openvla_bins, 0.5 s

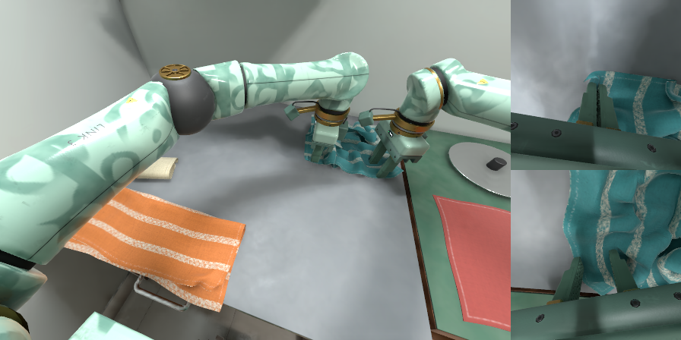R 313 -9 512, 0 65 76, -1 -76 65, 37. L 160 -36 534, -1 64 76, 29 -73 62, 2. Base. Head 18 50. Camera 1179, 0 -64 -77

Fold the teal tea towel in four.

128 128 128 128 128 128 65 128 128 128 128 128 128 10 128 128 128 128 128
